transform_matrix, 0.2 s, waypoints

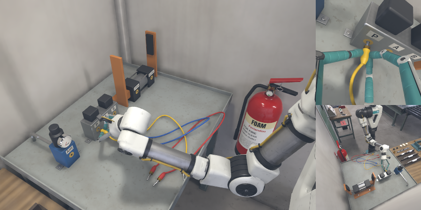R 699 -139 53, 71 -19 -67, -15 -98 11, 5, tips 0 -18 196, 3 3 201, -3 4 201. Base. Camera 162 332 763, 39 -65 -65, -87 -50 -2
matrix: 0.682 -0.155 0.715 0.699 -0.026 -0.982 -0.188 -0.139 0.731 0.109 -0.674 0.053; gripper: 0.005; thumb: 0.000 -0.018 0.196; index: 0.003 0.003 0.201; middle: -0.003 0.004 0.201
base: 0.000 0.000 0.000

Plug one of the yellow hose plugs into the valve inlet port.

matrix: 0.680 -0.155 0.716 0.708 -0.087 -0.988 -0.131 -0.140 0.728 0.027 -0.685 0.052; gripper: 0.081; thumb: 0.000 0.021 0.179; index: -0.051 -0.030 0.158; middle: 0.052 -0.030 0.158
